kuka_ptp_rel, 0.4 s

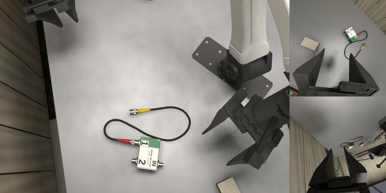R joints 49 -19 130 29 80 6, 230 -47 108, 27 59 -76, -77 61 20, 34. L joints -63 -35 144 67 53 107, 249 367 114, 56 -23 -79, -23 -97 12, 75. Camera 367 274 776, -16 -13 -98, -62 79 0

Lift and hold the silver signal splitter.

R: PTP_REL {A1 -0.84, A2 9.96, A3 -11.06, A4 6.73, A5 -1.78, A6 11.77}
R: GRIP(34.4)
L: PTP_REL {A1 14.50, A2 6.35, A3 -1.55, A4 -7.14, A5 0.62, A6 0.05}
